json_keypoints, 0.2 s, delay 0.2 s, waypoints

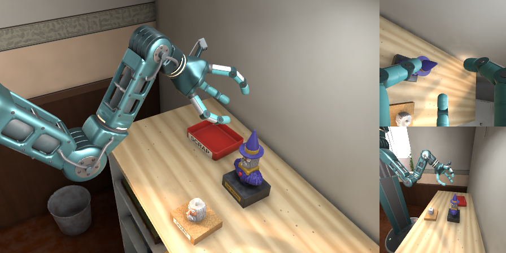R 592 190 286, 80 -16 -57, 11 -91 41, 71, tips 0 -44 152, 38 22 153, -38 22 153. Camera 408 -479 752, 10 78 -62, 99 -12 1
{"arm": {"points": [495.2, 209.0, 354.4, 586.5, 231.2, 266.9, 596.6, 148.5, 304.1], "thumb": [0.0, -44.3, 152.3], "index": [37.9, 21.9, 152.8], "middle": [-37.9, 21.9, 152.8]}}

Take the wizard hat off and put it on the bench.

{"arm": {"points": [495.9, 209.2, 316.6, 586.5, 231.8, 228.2, 596.8, 148.0, 265.5], "thumb": [0.0, -44.6, 152.9], "index": [38.5, 22.2, 153.0], "middle": [-38.5, 22.2, 153.0]}}
